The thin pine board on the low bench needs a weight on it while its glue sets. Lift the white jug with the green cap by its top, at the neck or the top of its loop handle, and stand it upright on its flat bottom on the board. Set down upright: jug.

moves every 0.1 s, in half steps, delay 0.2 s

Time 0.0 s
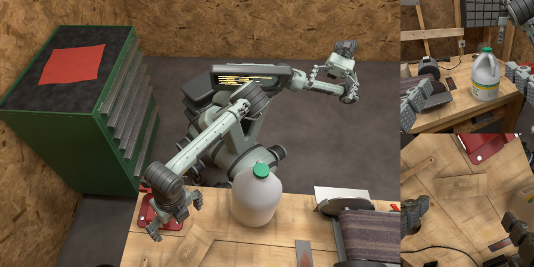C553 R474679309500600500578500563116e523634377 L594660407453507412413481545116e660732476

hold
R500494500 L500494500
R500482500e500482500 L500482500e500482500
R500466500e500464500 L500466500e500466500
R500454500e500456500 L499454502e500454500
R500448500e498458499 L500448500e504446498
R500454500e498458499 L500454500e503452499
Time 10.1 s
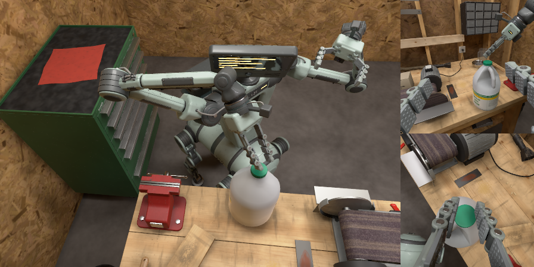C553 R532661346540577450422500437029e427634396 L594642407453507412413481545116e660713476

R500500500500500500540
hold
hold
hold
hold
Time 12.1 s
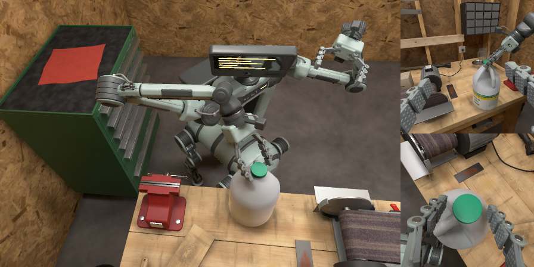C553 R531673346541576450422500437069e423639395 L594642407453507412413481545116e660713476

hold
hold
hold
hold
hold
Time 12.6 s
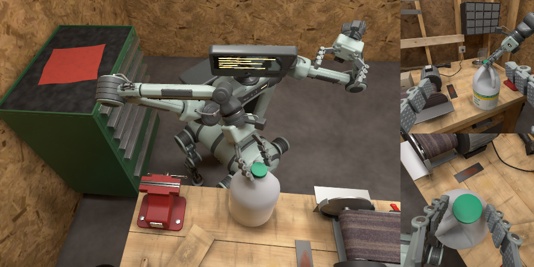C553 R531673346541576450422500437058e423639395 L594642407453507412413481545116e660713476

hold
hold
hold
hold
R500488500
R500474500
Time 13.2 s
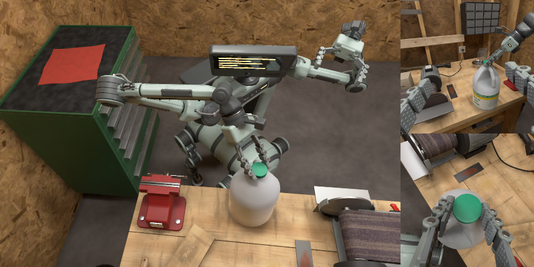C553 R530673346541576450422500437045e423639395 L594642407453507412413481545116e660713476

R500454500
R501440503
R500438504
R498452503
R499472502
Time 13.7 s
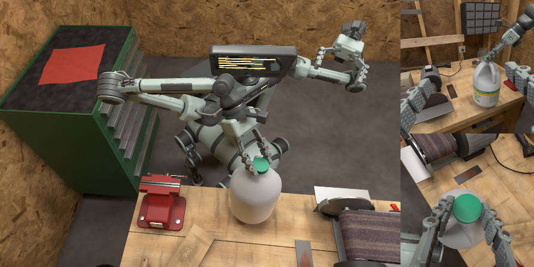C553 R531665346540577450422500437045e425636396 L594642407453507412413481545116e660713476

R499488502
hold
hold
R486492492500506500500
R470492480500512500500
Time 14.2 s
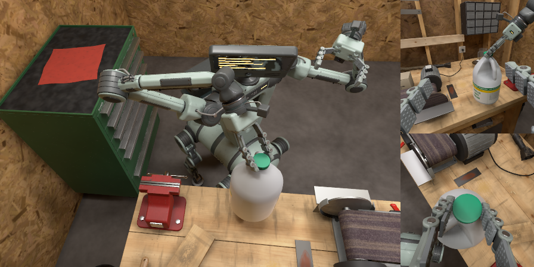C553 R531661346540577450422500437045e426635396 L594642407453507412413481545116e660713476

R451492466498516499500
R435492452498518499500
R424492443499520502500
R418492439499520502500
R414490437497522501500
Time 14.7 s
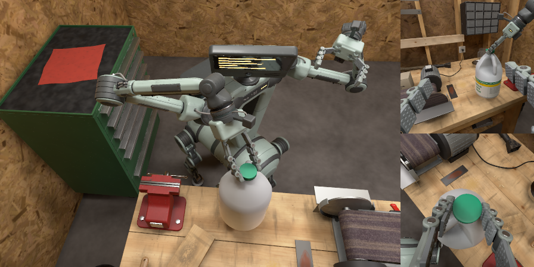C553 R521661338536577447416501446045e422640397 L594642407453507412413481545116e660713476

R415490435497522501500
R417490436499520502500
R416490438499520502500
R416494438497522501500
R419498440497522501500
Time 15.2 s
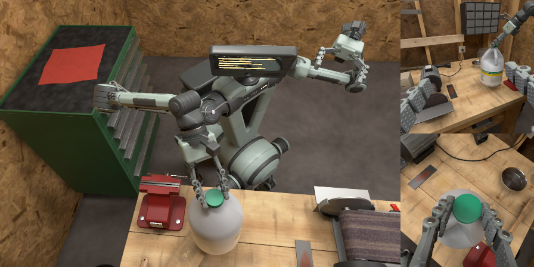C553 R495660318523577441407501464045e417648397 L594642407453507412413481545116e660714476

R430508449497518501500
R445520463499516502500
R467524478
R485522491
R496514500498500499500
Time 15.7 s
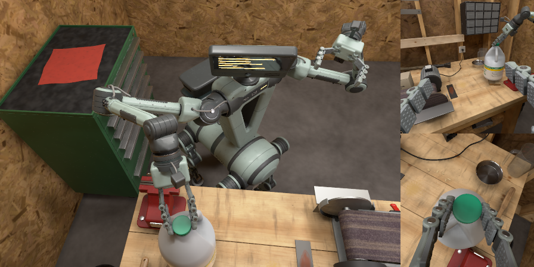C553 R476665303512577438402500480045e415651398 L594642407453507412413481545116e660713476

R500508504
R501504505
hold
hold
hold
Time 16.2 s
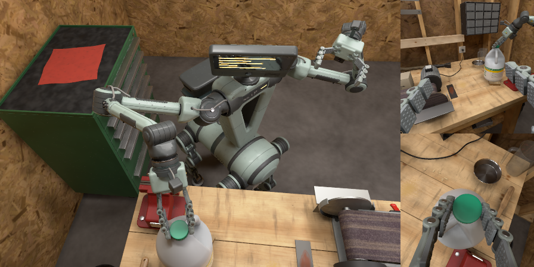C553 R475669302512576437402500481045e414654399 L594642408453507412413481545116e660713476

R498506499501500498534
hold
R498504499
R501500498
R502496501
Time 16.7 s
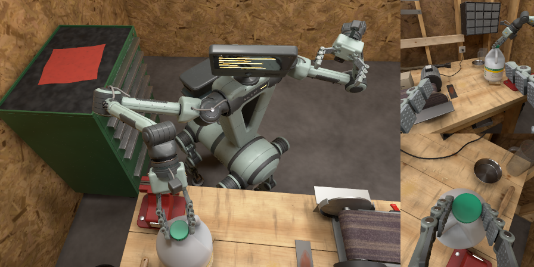C553 R475669302512576437402500481049e414654399 L594643408453507412413481545116e660714476

R502496501
hold
hold
R500500500
R499498502500500500510
